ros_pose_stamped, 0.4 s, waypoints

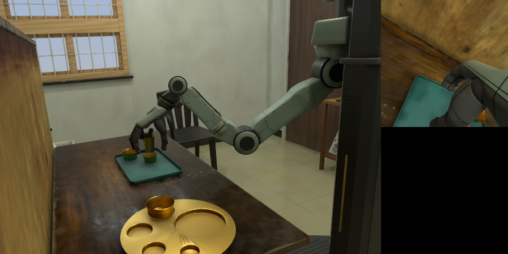R 315 653 827, 0 0 -100, 21 98 0, 79, tips 19 7 149, 31 105 150, 8 105 150, -13 48 80. Base. Camera -744 913 1185, 90 -36 -25, -39 -92 -5
pose: {position: {x: 0.3151, y: 0.6528, z: 0.8270}, orientation: {x: -0.104, y: -0.995, z: 0.001, w: 0.001}}
gripper: {position: 0.0786}
thumb: {thumb_x: 0.0191, thumb_y: 0.0073, thumb_z: 0.1490}
index: {index_x: 0.0306, index_y: 0.1048, index_z: 0.1502}
middle: {middle_x: 0.0081, middle_y: 0.1052, middle_z: 0.1497}
ring: {ring_x: -0.0134, ring_y: 0.0484, ring_z: 0.0801}
base: {forward: 0.0000, left: 0.0000, turn_left: 0.000}

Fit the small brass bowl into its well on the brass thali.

pose: {position: {x: 0.4577, y: 0.6235, z: 0.8272}, orientation: {x: -0.116, y: -0.993, z: -0.001, w: 0.002}}
gripper: {position: 0.0788}
thumb: {thumb_x: 0.0190, thumb_y: 0.0070, thumb_z: 0.1490}
index: {index_x: 0.0306, index_y: 0.1050, index_z: 0.1502}
middle: {middle_x: 0.0081, middle_y: 0.1049, middle_z: 0.1503}
ring: {ring_x: -0.0134, ring_y: 0.0479, ring_z: 0.0798}
base: {forward: -0.0002, left: 0.0000, turn_left: 0.000}
